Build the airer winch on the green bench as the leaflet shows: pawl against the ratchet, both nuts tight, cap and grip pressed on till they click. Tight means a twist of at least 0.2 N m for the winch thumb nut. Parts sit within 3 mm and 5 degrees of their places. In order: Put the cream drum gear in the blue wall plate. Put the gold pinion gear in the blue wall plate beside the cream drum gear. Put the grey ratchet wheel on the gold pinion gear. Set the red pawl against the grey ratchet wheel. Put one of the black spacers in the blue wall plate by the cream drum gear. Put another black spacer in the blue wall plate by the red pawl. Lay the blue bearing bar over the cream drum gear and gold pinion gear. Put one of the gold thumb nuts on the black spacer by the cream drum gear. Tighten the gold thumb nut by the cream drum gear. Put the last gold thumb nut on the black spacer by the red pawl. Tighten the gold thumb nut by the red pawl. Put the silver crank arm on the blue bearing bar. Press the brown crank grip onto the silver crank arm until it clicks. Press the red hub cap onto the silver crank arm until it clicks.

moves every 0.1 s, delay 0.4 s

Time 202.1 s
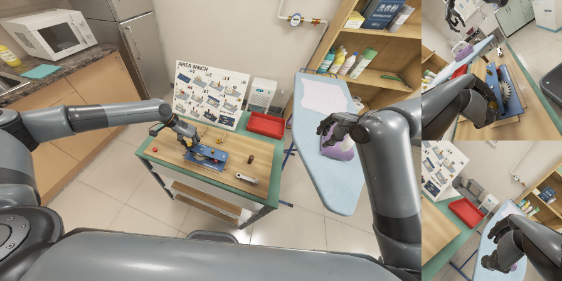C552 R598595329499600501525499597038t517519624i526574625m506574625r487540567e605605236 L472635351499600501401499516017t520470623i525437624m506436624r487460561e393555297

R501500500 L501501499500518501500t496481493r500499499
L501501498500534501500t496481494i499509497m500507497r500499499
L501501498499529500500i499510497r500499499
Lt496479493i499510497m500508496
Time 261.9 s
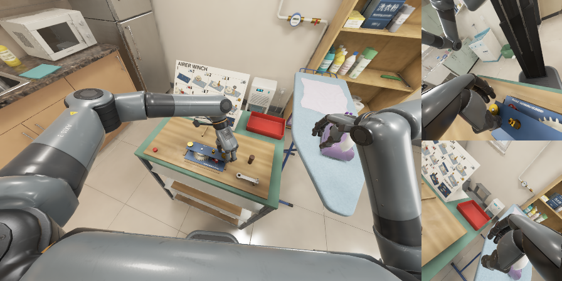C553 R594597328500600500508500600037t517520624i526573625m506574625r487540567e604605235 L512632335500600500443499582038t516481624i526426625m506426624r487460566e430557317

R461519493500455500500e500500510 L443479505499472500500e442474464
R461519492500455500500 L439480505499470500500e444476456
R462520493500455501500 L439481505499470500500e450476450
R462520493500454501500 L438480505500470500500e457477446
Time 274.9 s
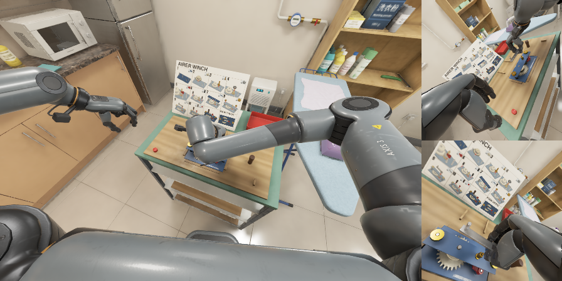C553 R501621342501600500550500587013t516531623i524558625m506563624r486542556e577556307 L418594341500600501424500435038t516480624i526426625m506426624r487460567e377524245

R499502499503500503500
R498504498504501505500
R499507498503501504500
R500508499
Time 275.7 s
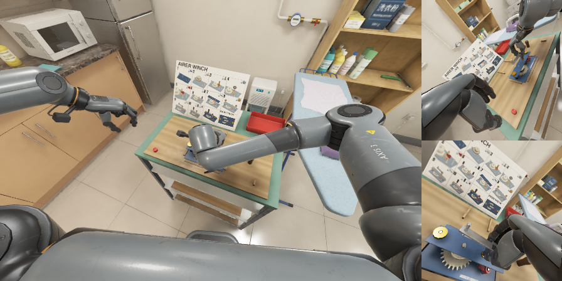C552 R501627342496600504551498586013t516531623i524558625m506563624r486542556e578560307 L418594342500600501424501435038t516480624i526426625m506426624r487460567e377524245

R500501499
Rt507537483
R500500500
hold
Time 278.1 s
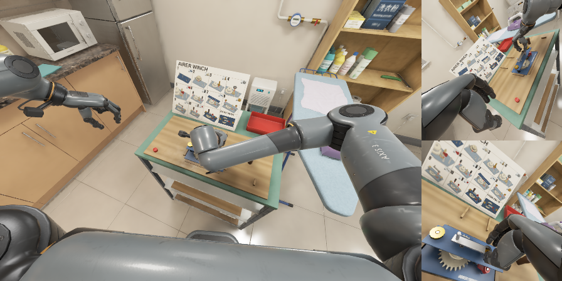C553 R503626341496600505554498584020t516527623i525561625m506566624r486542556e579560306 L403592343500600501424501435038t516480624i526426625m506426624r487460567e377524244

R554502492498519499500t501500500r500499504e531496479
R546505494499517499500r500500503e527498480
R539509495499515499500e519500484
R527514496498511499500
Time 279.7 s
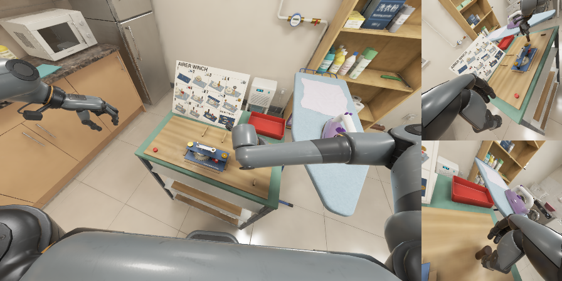C552 R546633336500600500590500543037t517520623i526573625m506574624r487541567e603559291 L400594343500600501424500435038t516480624i526426625m506426624r487460567e377524244

R501503500
R500501500
hold
R500500500
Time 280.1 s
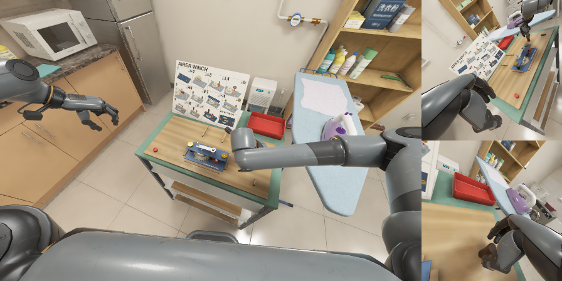C553 R546637336500600500590500543037t517520623i526573625m506574624r487541567e602562292 L400594343500600501424500435038t516480624i526426625m506426624r487460567e377524244

hold
Rt500503500i500496499m500497500
Rt500505500i499493499m500495500
Rm500495500
Rt500504500m500495500
Rt500504500i500497500m500495500
Ri500497500m500495500
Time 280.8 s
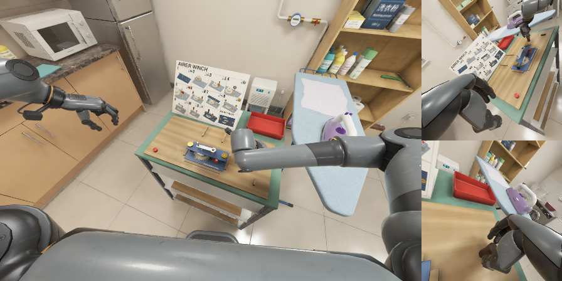C552 R546638336500600500590500543036t517521623i526572625m506573624r487541567e602562292 L400594343500600501424500435038t516480624i526426625m506426624r487460567e377524244

Rt500504500i500497500m500495500
Rt500504500i500497500m500495500
Rt500499500i500497501m500500499
Ri500497501m500501500
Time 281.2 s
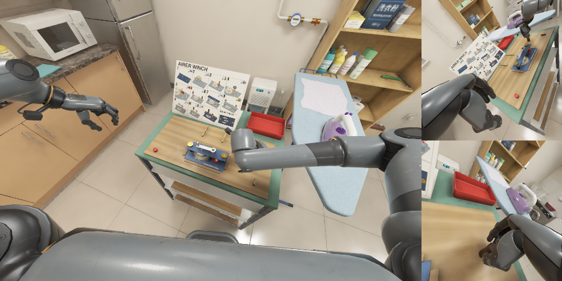C553 R546638336500600500590500543024t517526623i525566624m506567625r487541567e602562292 L400594343500600501424500435038t516480624i526426625m506426624r487460567e377524244

Ri500495500
Ri499493500
Ri499493500
Rt500507499i500498499m500497499r500500499
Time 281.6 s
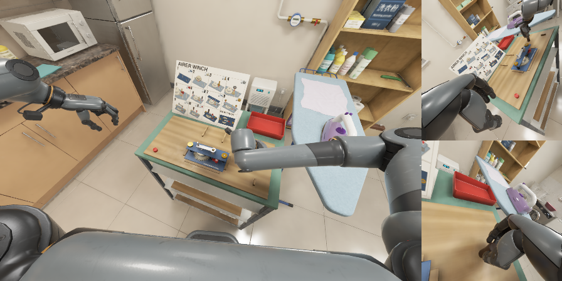C552 R546638336500600500590500543019t517528624i525562625m506563625r487541567e602562292 L400594343500600501424500435038t516480624i526426625m506426624r487460567e377524244

Rt501512498i500497498m500495498r500500497
Rt501512497
Rt501512497i500494497m500495498r500500497
Rt501513497i499492497m500494498r500500497
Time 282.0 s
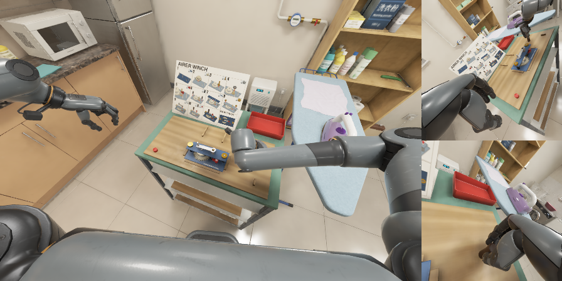C553 R546638336500600500590500543019t517525624i524557626m506565625r487541567e602562292 L400594343500600501424500435038t516480624i526426625m506426624r487460567e377524244

Rt501514496i499491497m500493497r500500497
Rr500500497
Rr500500497
R500499500500499500500m500493498
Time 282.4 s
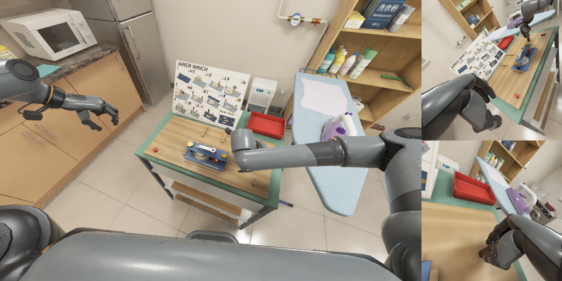C553 R546638336500600500590500543016t517529623i525559625m506563624r487541564e602562292 L400594343500600501424500435038t516480624i526426625m506426624r487460567e377524244

R500492500500498500500r500501497
R500484500500497500500
R498475500500494500500e505483499
R496469500499491500500r500501499
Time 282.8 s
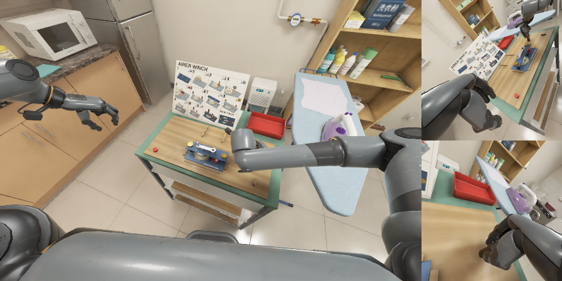C553 R546638336500600500590500543015t517529623i524558625m506563624r487541560e602562292 L400594343500600501424500435038t516480624i526426625m506426624r487460567e377524244

R490461502499489500500
R481457505499487499500
R468463508499486499500e486484514
R457473511499485499500e474489523
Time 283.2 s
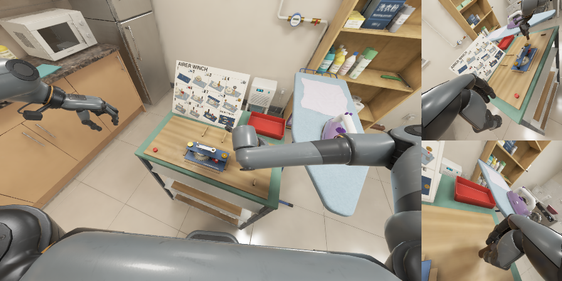C553 R546631336500600500588500548015t517529623i524558625m506563625r487542557e604558291 L400594343500600501424500435038t516480624i526426625m506426624r487460567e377524244

R450487513499485499500e467497525
R447495513499485499500e463501525 Le500500500
R446499513499485500500t502515496e460501523
R447500513499485500500t503517496i499491497m500492497e461502519
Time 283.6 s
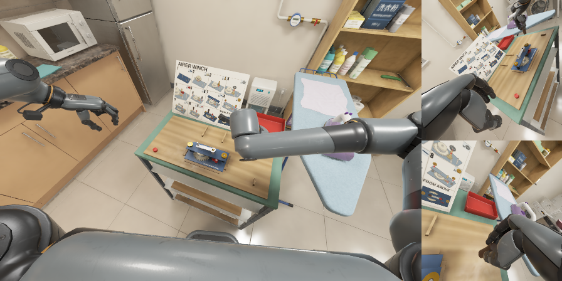C552 R540616337501600499579500562015t517529623i524558625m506563625r486542556e602550294 L400594343500600501424500435038t516480624i526426625m506426624r487460567e377524245

R446499513500484500500t503519494i499490496m500491496e459501517
R448501512500485500500i499489496m500490496e461502513
R453502511500487500500t502519494e463502510
R461502510501489500500e471501506
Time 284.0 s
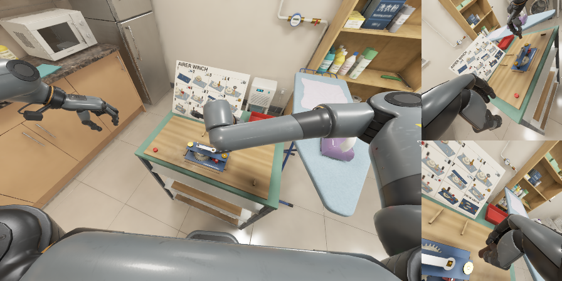C553 R515611343503600497561500579015t517529623i524558625m506563625r486542556e586550304 L400594343500600501424500435038t516480624i526426625m506426624r487460567e377524244

R472505507501491500500e478501504
R481506505500494500500
R490504503500497501500
Rt501513496i499492497m500493497r500501500
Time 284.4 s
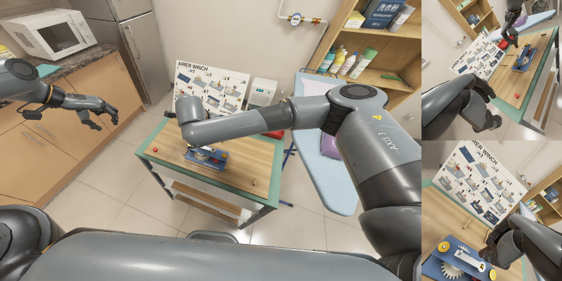C553 R493611348505600497543501591014t517530623i524558625m506562624r486542556e569550310 L400594343500600501424500435038t516480624i526426625m506426624r487460567e377524244

hold
hold
hold
R513500494501500501500
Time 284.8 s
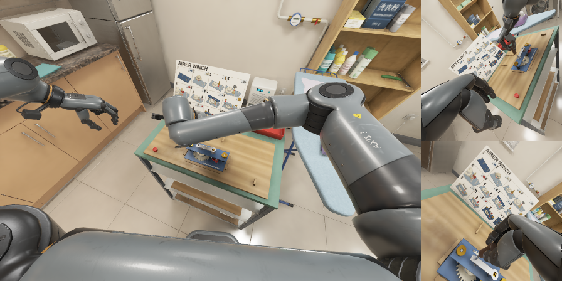C553 R484612351506600498534500594014t517530623i524558625m506562624r486542556e562550311 L400594343500600501424500435038t516480624i526426625m506426624r487460567e377524244

R526500487
R536500482502500501500t502515496
R539500480502500502500t502517495i499491497m500492497e540497489
R535504481501500502500t502519494m500491496e534497489
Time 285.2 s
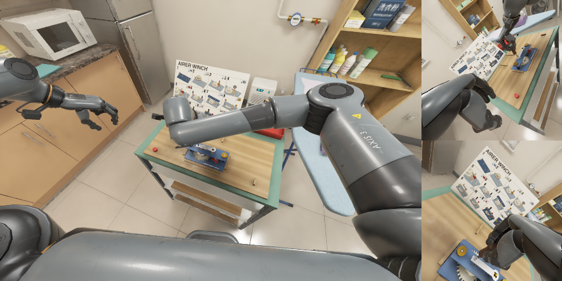C552 R484612351505600498533500594015t517529623i524557625m506562624r486543556e562550311 L400594343500600501424500435038t516480624i526426625m506426624r487460567e377524244

R526508486501500501500t502520494i499490496
R515512492t502517495i499491497m500492497
R506510497t501514496i499492497m500493497
R501507499i499493498
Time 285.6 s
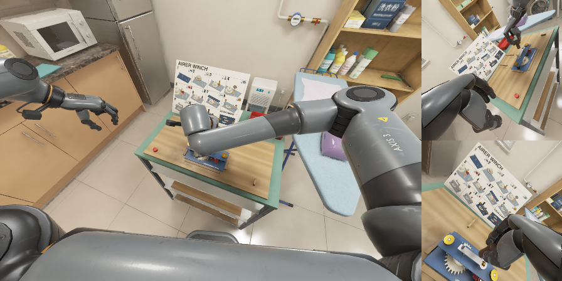C553 R495613345503600501533498594014t517529623i524557625m506562624r486543556e577550308 L400594343500600501424500435038t516480624i526426625m506426624r487460567e377524244

hold
hold
hold
R500500500501500500500
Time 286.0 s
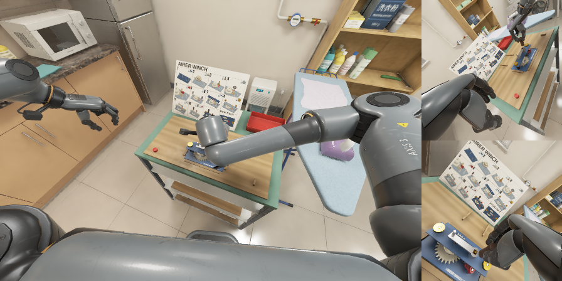C553 R505617340502600502533497594014t517529623i524558625m506562624r486543556e585551305 L400594343500600501424500435038t516480624i526426625m506426624r487460567e377524244

R499502500502500500500
R499504499
R500506500
R500506500
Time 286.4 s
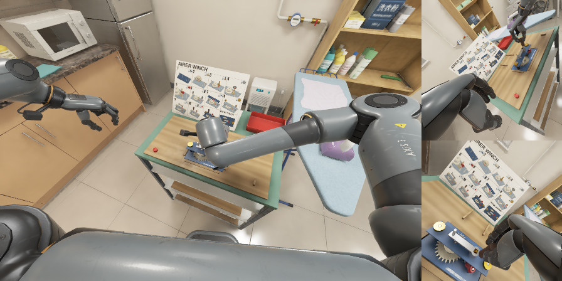C552 R505618340502600502533498594014t517529623i524558625m506562624r486543556e584552305 L400594343500600501424500435038t516480624i526426625m506426624r487460567e377524244

R500506500
R500504500
R501503500
hold
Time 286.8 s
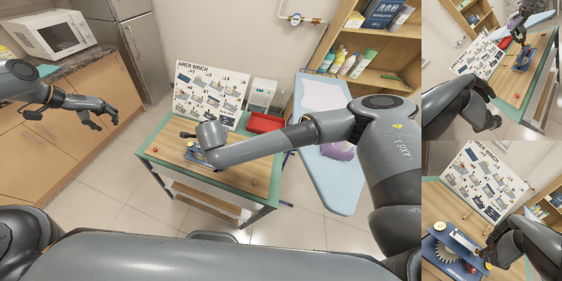C553 R504619340502600504533496594014t517529623i524558625m506562624r486543556e584553305 L400594343500600501424500435038t516480624i526426625m506426624r487460567e377524244

hold
Rt502515496i499491497
Rt502517495i499490496m500491497
R500501500t502519494i499489496m500491496
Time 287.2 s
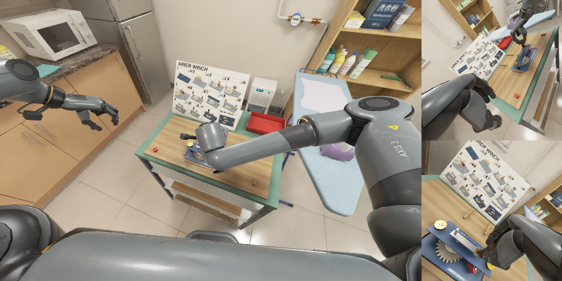C552 R504621340502600504533496594014t517529623i524558625m506562624r486543556e584554305 L400594343500600501424500435038t516480624i526426625m506426624r487460567e377524244

R500498500
R500495500i499490496
R498490501t502516495i499492496m500492497
R495485502t501513497i499493498m500494498
R486482505500500499500i499493498e485490507
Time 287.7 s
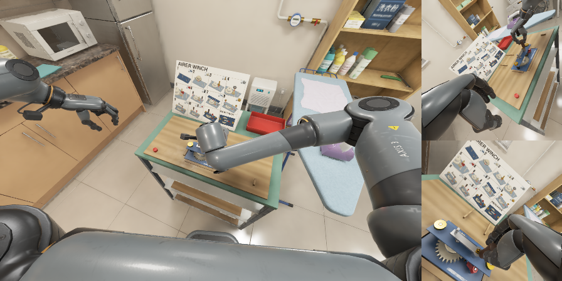C552 R505621340502600504533496594014t517529623i524557625m506562624r486543556e584554305 L400594343500600501424500435038t516480624i526426625m506426624r487460567e377524244

R477483508500500498500e476491510
R470488511499500498500e469494511
R466493514499500498500
R467498513499500498500
